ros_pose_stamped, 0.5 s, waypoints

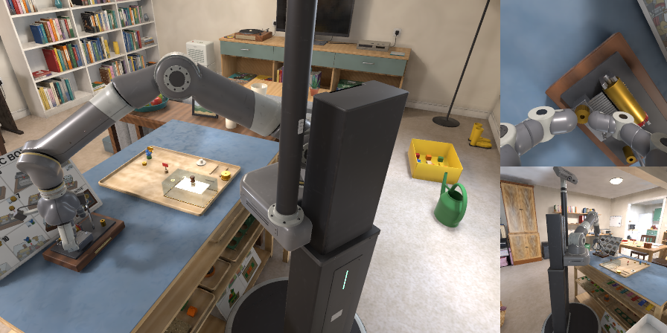R 311 637 875, 0 0 -100, 100 -8 0, 11, tips 0 -19 157, 30 113 166, 0 15 160, -30 113 166. Base. Camera -539 561 1566, 72 -45 -54, -53 -85 0
pose: {position: {x: 0.3105, y: 0.6371, z: 0.8751}, orientation: {x: -0.736, y: -0.677, z: -0.003, w: 0.000}}
gripper: {position: 0.0109}
thumb: {thumb_x: 0.0000, thumb_y: -0.0193, thumb_z: 0.1574}
index: {index_x: 0.0303, index_y: 0.1135, index_z: 0.1661}
middle: {middle_x: 0.0000, middle_y: 0.0149, middle_z: 0.1596}
ring: {ring_x: -0.0303, ring_y: 0.1126, ring_z: 0.1659}
base: {forward: 0.0000, left: 0.0000, turn_left: 0.000}

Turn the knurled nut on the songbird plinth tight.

pose: {position: {x: 0.3115, y: 0.6371, z: 0.8737}, orientation: {x: -0.575, y: -0.818, z: -0.003, w: 0.001}}
gripper: {position: 0.0181}
thumb: {thumb_x: 0.0000, thumb_y: -0.0232, thumb_z: 0.1572}
index: {index_x: 0.0303, index_y: 0.1134, index_z: 0.1662}
middle: {middle_x: 0.0000, middle_y: 0.0189, middle_z: 0.1595}
ring: {ring_x: -0.0303, ring_y: 0.1125, ring_z: 0.1660}
